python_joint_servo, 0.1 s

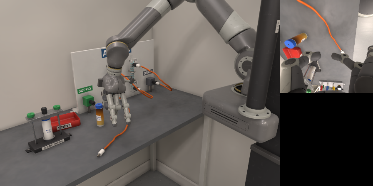R joints -9 42 51 109 -64 49 -104, 437 424 141, 13 13 -98, -99 2 -12, 30, tips 0 -28 158, 30 125 157, 0 25 160, -30 125 157. Torso joints 783. Base. Camera -454 780 581, 81 -47 -35, -50 -86 -2
arm.servo_j([-0.153, 0.730, 0.891, 1.898, -1.117, 0.855, -1.819])
arm.gripper.move(0.030)
arm.move_thumb(0.000, -0.028, 0.158)
arm.move_index(0.030, 0.125, 0.157)
arm.move_middle(0.000, 0.025, 0.160)
arm.move_ring(-0.030, 0.125, 0.157)
torso.move(0.783)
base.move(0.000, 0.000, 0.000)

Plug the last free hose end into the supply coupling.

arm.servo_j([-0.141, 0.833, 0.946, 1.863, -1.100, 0.868, -2.051])
arm.move_index(0.030, 0.124, 0.157)
arm.move_middle(0.000, 0.026, 0.160)
arm.move_ring(-0.030, 0.124, 0.157)
